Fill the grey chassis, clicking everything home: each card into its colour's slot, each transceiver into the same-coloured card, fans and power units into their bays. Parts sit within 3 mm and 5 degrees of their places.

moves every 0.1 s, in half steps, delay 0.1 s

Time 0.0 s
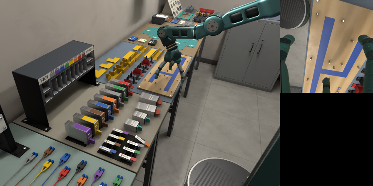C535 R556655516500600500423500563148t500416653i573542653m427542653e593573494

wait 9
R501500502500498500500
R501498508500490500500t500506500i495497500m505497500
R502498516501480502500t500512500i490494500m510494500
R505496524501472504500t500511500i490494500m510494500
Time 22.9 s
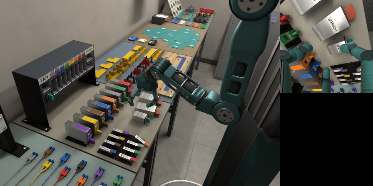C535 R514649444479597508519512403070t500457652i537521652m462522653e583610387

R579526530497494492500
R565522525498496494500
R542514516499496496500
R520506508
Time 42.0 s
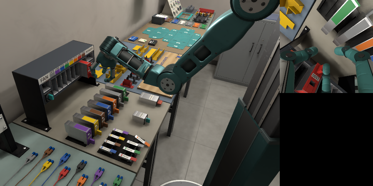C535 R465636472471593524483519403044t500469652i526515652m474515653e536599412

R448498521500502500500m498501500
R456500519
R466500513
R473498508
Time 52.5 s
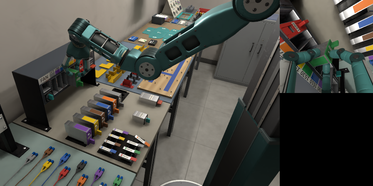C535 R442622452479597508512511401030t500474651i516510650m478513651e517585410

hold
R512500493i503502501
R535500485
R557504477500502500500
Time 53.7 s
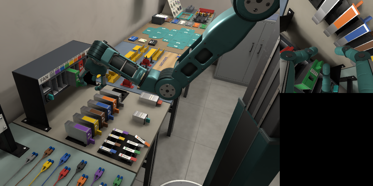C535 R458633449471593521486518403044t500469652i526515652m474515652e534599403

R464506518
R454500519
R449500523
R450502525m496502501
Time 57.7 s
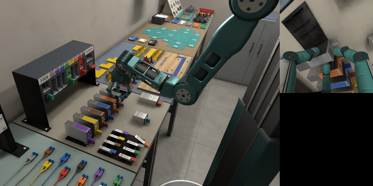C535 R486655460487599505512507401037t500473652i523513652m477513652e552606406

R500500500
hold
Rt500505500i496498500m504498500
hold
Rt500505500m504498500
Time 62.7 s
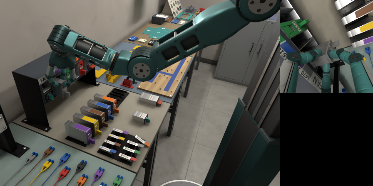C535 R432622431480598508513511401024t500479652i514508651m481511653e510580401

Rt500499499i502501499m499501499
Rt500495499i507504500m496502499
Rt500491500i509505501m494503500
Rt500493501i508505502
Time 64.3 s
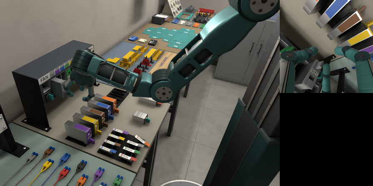C535 R450634429471593521486518403044t500469653i526515652m474515652e528596395

R473508514503506503500
R459504517
R449498523
R445500529
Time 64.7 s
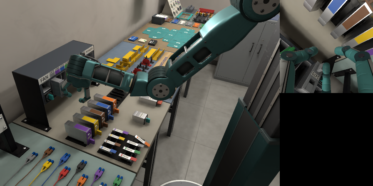C535 R444635431470592524482520404042t500469653i526515652m476514652e524594395

R455502521
R466500513m498501501
R474498510
R467498514m492505503
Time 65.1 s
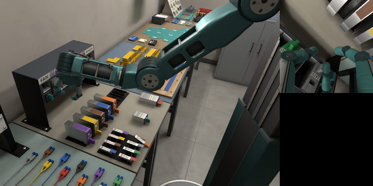C535 R437635434471593524483519403039t500469653i526515652m481511650e516587397

R460498519m489507504
R458500524m484509505
R464500528m479512507
Rm473515508
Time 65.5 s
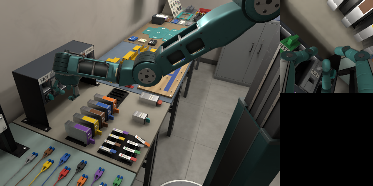C535 R434635433471593524484520403032t500469653i526515652m490506646e512583398

Rm469518509
Rm466520509
R474500529t500503500i498499500m477513509
R494500519t500503499i496498499m488507506
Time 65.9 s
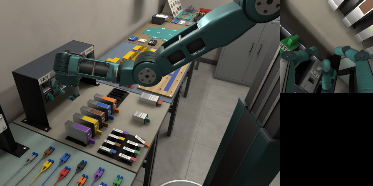C535 R434635433470593524485520403033t500470653i526515652m489506647e512583398

R520500508t500509497i489494496m498501502
R555502492497506499500t500502500i499499500m489506504
R589504480497502497500m491505503
R608506488495494493500m493504502
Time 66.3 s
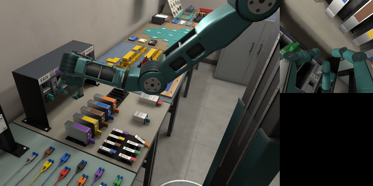C535 R441636433470592524482519403031t500475651i520512651m480511651e519590397

R609510506493488488500m498501501
R598520534492482484500
R586528553491478482500
R582530566489478481500m501500499
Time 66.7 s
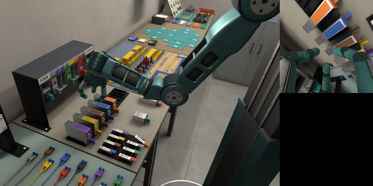C535 R463639435476596516494515401037t500474652i523513652m476514653e537601398

R578526561489478483500
R567518550493482486500
R553512534496486489500
R530508517
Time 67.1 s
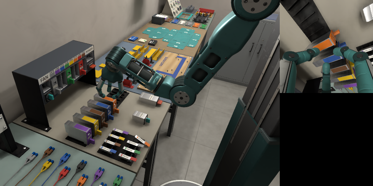C535 R479644447485599507510508401037t500474652i523513652m477513652e547605402

R508504505499498498500
hold
hold
hold
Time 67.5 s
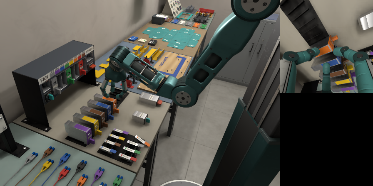C535 R481645448487599505512507401037t500474652i523513652m477513652e549606403

hold
R502508499
R500520500
R500534500
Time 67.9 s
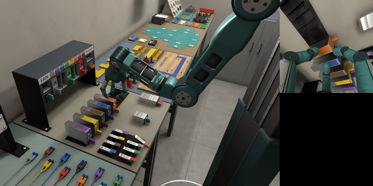C535 R481646448487599506512507401037t500474652i523513652m477513652e549606403

R500538500
R500538500
R500532500
R500520500
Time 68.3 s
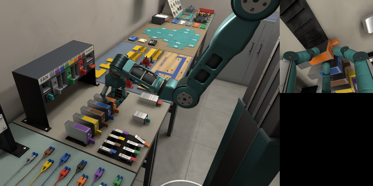C535 R481653448487599505512507401037t500474652i523513652m477513652e551606402

hold
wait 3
Rt500502500i498499500m502499500
Rt500505500i496498500m503498500
Rm503498500
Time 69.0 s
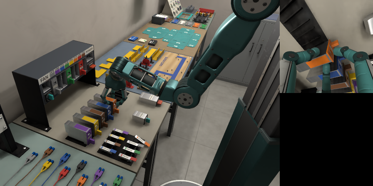C535 R481655448487599506512507401036t500474652i523513652m477513652e551606402

Rt500505500i496498500m504498500
Rt500499500i496498500m504498500
Rt500499500i496498500m499500500
Ri496498500
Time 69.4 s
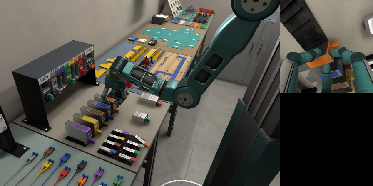C535 R481655448487599506512507401028t500478653i518510652m480512653e551606402

Ri498499500
Rt500509497i491495496m511494496
Rt500514494i485492491m518490492
R499496498t500514493i485491490m518490491
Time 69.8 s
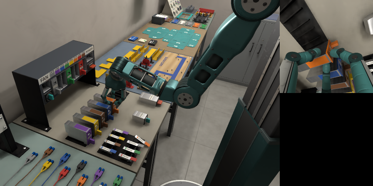C535 R481655448487599506512507401025t500478653i515509652m480511652e551606402

R500474500t500516493i482490489m519489490
R498448501t500518491i480489487m522487487
R490424508501500502500i481489488
R483410513501500504500t500519491i480488487m524486486
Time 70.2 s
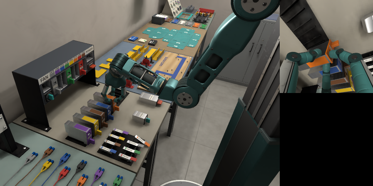C535 R481650448487599506512507401021t500479652i513508651m482510652e550606402

R473406521502498506500t500521489i477487485m527485483
R465410526502498506500t500524487i475485482m529483480
R454420530504498505500t500525486i473484480m530482478
R447434530504500505500i474485481
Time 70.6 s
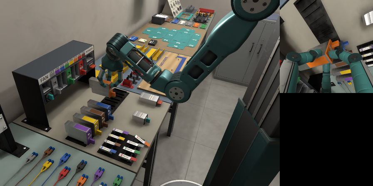C535 R475631452484598507513509401021t500480652i513507650m482510651e542603406

R447458528501500504500
R453480522
R473494512
R491498503
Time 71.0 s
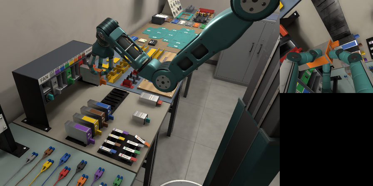C535 R465622458482598508513510401020t500480652i513507650m482510651e532596412

hold
hold
R487500505501500502500
R472500510499500503500
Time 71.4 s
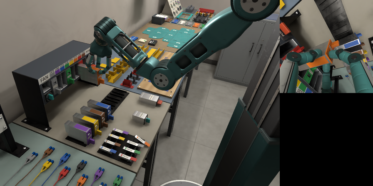C535 R464622459481598508513511401020t500480652i513507650m482510651e531596412

R466500513
R466500513
R462498514
R458496518
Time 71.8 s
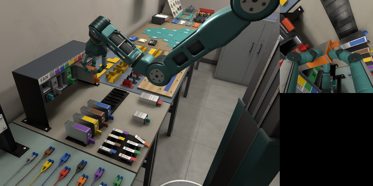C535 R457622461481598507513510401020t500480652i513507650m482510651e526592414

R456498519
R458500518
R474498510
R491498503i475485482m531482478
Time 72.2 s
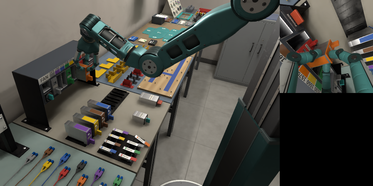C535 R448622465481598507513510401020t500480652i513507650m482510651e519585417

hold
hold
Rt500519490i481488487m524485484
Rt500507497i493496497m509495496
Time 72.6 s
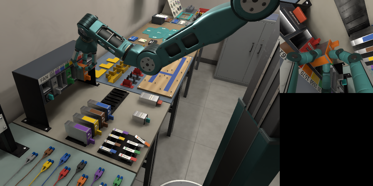C535 R447622465480598507513510401020t500480652i513507650m482510651e519584417

Rt500499500i501500500m499500500
Rt500499500
Rt500499500i501501500m499501500
Rt500499500i502501500m499501500
Rt500495500i507504500m496502500
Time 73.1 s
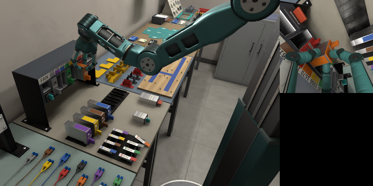C535 R447622465480598507513510401026t500477652i514508651m480512652e519584417

Rt500491500i510506501m494504500
Rt500494500i509505501m495503500
Rt500498500
R504500499i503502501
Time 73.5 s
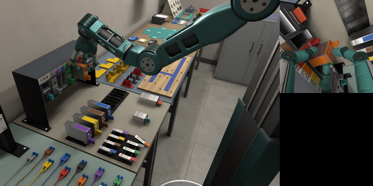C535 R447622465480598508513510401041t500469652i523513652m475515652e519584417

R524500489
R548502480
R566508476501504502500
R569516479504510505500
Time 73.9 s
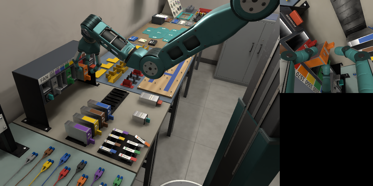C535 R452622463480598508513510401044t500470652i526515653m474515652e523589416

R552530491506518511500
R531544503509526514500
R518550513509530514500
R511548513509528512500
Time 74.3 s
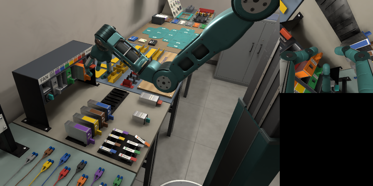C535 R463628461475596515500515401044t500470652i526515653m474515652e534598410

R502534512506520511500
R489520510505514507500
R471508515
R458502518
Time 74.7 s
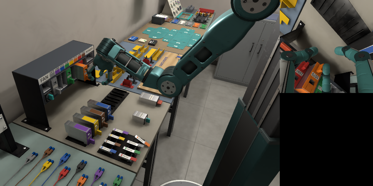C535 R463635464471593523483519403044t500470652i526515653m474515652e536600408

R452500520
R449500523m498501501
R456500520m497502501
R466500513m498501501
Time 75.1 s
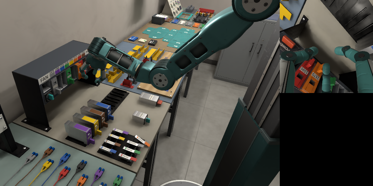C535 R454635468471593524482519403043t500470652i526515653m475515652e528594412

R472498510
R467498514m493504503
R460500519m490506504
R458500524m486508505
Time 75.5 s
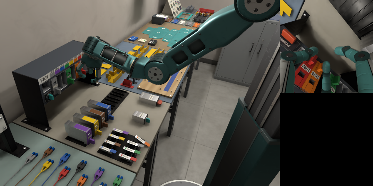C535 R450635468471593524484519403037t500470652i526515653m483510649e523590413

R465500528m480511507
Rm475514508
R471500530m471517509
R471500530499506503500m468519509
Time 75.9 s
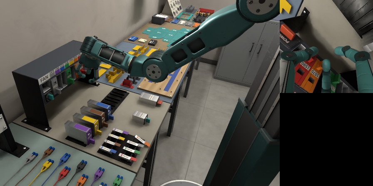C535 R448635468471593523485520403032t500470652i526515653m489506647e522588414

Rm465520509
R472500528t500502500i497498500m477513508
R488500519i496498499m490506505
R512500510t500508498i489494496m499500501
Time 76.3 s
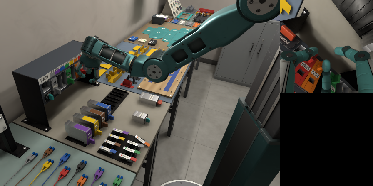C535 R449635468471593523484519403033t500470652i526515653m487508648e522589414

R543502495t500502500i499500500m490506504
R574502475499504498500m490506503
R586506449496496495500m492504503
R579508432495490491500m498501501
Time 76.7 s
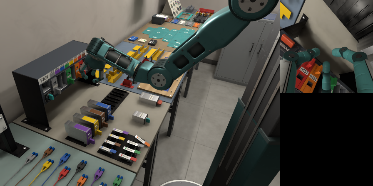C535 R456636467470593524482519403034t500474652i521512652m478512652e531596410

R561518422493482486500
R543528420490478480500
R531532422488476479500
R529528428489476481500
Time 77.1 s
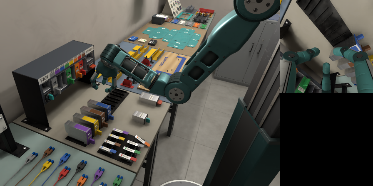C535 R470639450476596516495515401037t500474652i523513652m476514653e543603403

R526520437490480485500
R522514451491486488500
R513508472
hold
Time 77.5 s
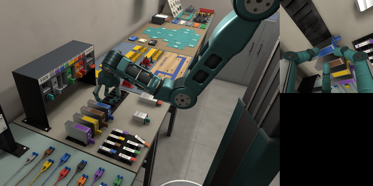C535 R476644437486599507511508401037t500474652i523513652m476514653e547605399

hold
hold
hold
hold
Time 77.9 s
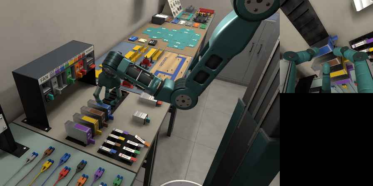C535 R476645436487599506512507401037t500474652i523513652m476514653e547606399

R500510500500498500500
R500522500
R500534500
R500538500
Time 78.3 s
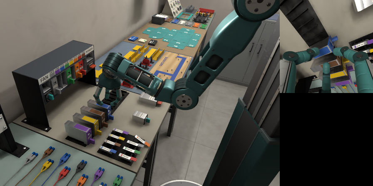C535 R476647436487599505513507401037t500474652i523513652m476514653e548606399

R500538500
R500534500
R500520500
hold
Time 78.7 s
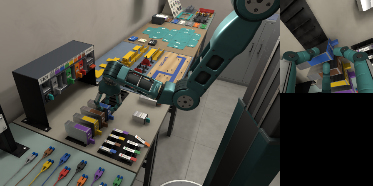C535 R476654436487599505513507401037t500474652i523513652m476514653e549606399

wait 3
R500500500
hold
hold
Rt500504500i496498500m505497499
hold
Rt500505500i496498500m505497500
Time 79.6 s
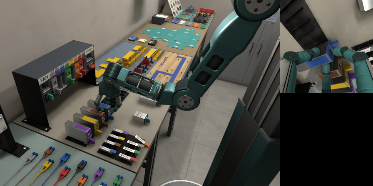C535 R476655436487599505513507401033t500476652i521512652m479512653e549606399

Rt500505500i496498500m504498500
Rt500499500i496498500m499500500
Ri496498500
Ri496497500
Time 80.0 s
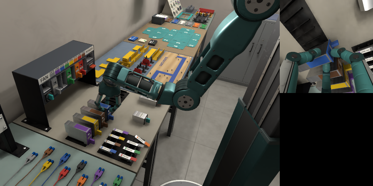C535 R476655436487599505513507401028t500477653i517510653m480511653e549606399

Rt500505499i496497498m506497498
Rt500512496i488493493m514492494
Rt500515494i484491490m518489491
R498486501t500516492i482490488m520488488
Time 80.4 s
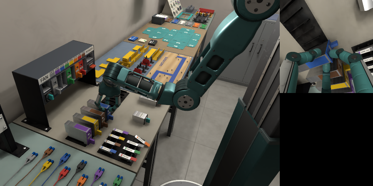C535 R476655436487599505513507401022t500479652i514508651m482510652e549606399

R498458501t500518491i480488487m523487486
R498428501t500519491
R500406500m524486485
R489400498501500502500t500521489i478487485m527485483
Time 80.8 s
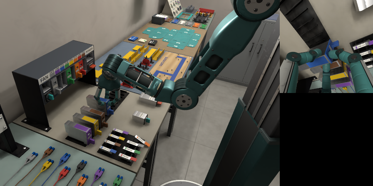C535 R476645436487599505513507401021t500479652i513507650m482510652e548606399

R466402495501500504500t500524487i475486482m529483480
R441418496502498506500t500525486i474485481m531482478
R423436499505498507500
R421458506505498507500
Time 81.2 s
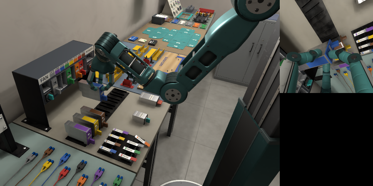C535 R467626435484598507513509401020t500479652i512507650m483510652e538602401

R430476513502500506500
R454490513
hold
hold
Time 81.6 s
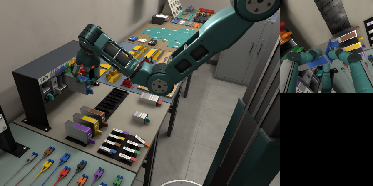C535 R454622438481598508513510401020t500479652i512507650m483510652e527595403

R502500499
hold
R500500500
R492500503501500502500
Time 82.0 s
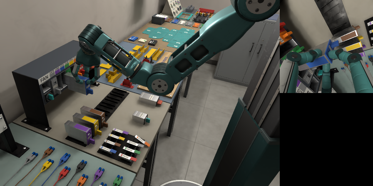C535 R455622438481598508513511401020t500479652i512507650m483510652e526595403

R479500508
R470498511
R471498513501500502500
R467500514i475486482m531482477
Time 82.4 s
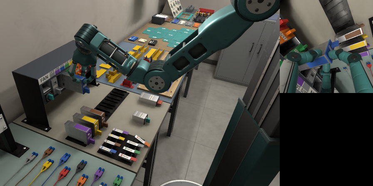C535 R450622439481598508513511401020t500479652i512507650m483510652e524593404

R459500517
R454498519
R454498519
R464498513
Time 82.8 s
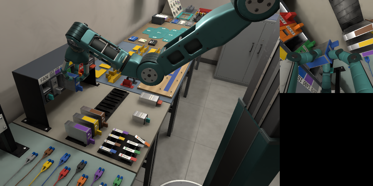C535 R441622443480598508513511401020t500479652i512507650m483510652e518587406

hold
R498498501
hold
hold
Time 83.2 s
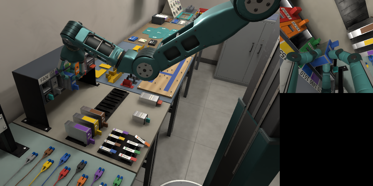C535 R438622445480598508513511401020t500479652i512507650m483510652e514584407

R500500500500500500500t500514494i487493493m517490491
Rt500500499i499500500m501500500
Rt500499500i501500500m499500500
Rt500499500i501501500m499501500
Rt500499500i501501500
